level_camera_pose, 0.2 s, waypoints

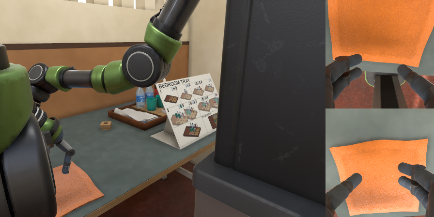R -411 337 597, 0 100 0, 72 0 69, 55, tips 0 -36 145, 12 36 146, -12 36 146. L -294 335 475, 0 100 0, 72 0 69, 54, tips 0 36 146, 12 -35 147, -12 -35 147. Base. Camera 448, 0 31 95, 100 0 0
R397584399500600500572500569055t500500500i500500500m500500500 L426584369500600500572500569054t500500500i500500500m500500500 B500500500

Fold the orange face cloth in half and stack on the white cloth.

R396588401500600499572500569056 L427588368500600500572500569054 B500501500
